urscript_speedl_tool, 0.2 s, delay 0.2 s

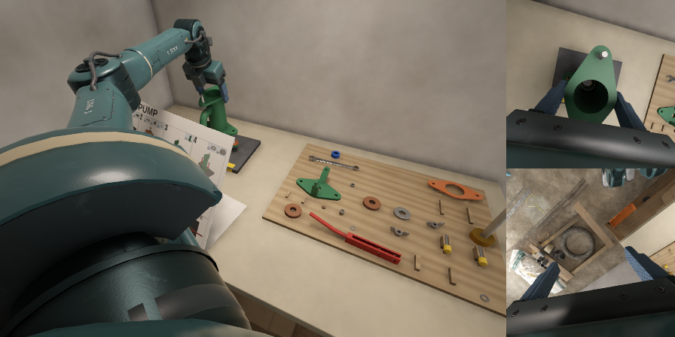R 489 187 -205, 0 100 0, -58 0 81, 110. L -126 333 754, 16 93 34, 91 0 -42, 76. Base. Head 54 40. Camera 558, 0 65 76, 100 0 0

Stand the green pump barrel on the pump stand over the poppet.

speedl(in_tool([0.000, 0.000, 0.000, 0.00, 0.00, 0.00]), a=5) # right
rq_move(0) # right
speedl(in_tool([0.001, 0.001, 0.002, 0.00, 0.00, 0.00]), a=5) # left
rq_move(107) # left
set_base([0.000, 0.000, 0.00])
set_head([0.00, 0.00])
